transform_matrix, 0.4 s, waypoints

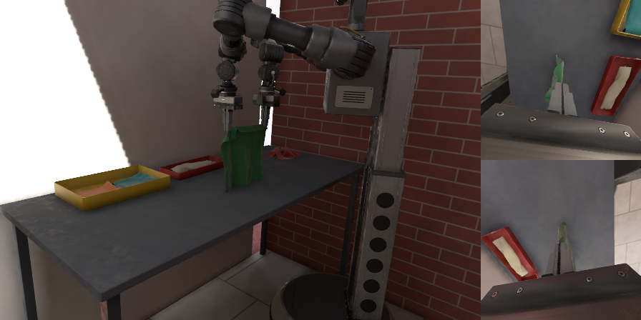R 370 -51 250, 1 3 -100, -86 51 0, 2. L 482 139 250, -2 -3 -100, 86 -51 0, 1. Base. Camera 171 1360 448, 20 -95 -25, -98 -22 4
right matrix: -0.511 -0.859 0.014 0.370 -0.859 0.511 0.026 -0.051 -0.030 0.001 -1.000 0.250; gripper: 0.002
left matrix: 0.507 0.861 -0.022 0.482 0.861 -0.508 -0.031 0.139 -0.038 -0.003 -0.999 0.250; gripper: 0.001
base: 0.000 0.000 0.000

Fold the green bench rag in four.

right matrix: -0.510 -0.860 0.017 0.405 -0.860 0.510 0.026 -0.071 -0.031 -0.001 -1.000 0.225; gripper: 0.000
left matrix: 0.507 0.862 -0.018 0.517 0.861 -0.507 -0.032 0.118 -0.036 0.000 -0.999 0.225; gripper: 0.000
base: 0.000 0.000 0.001
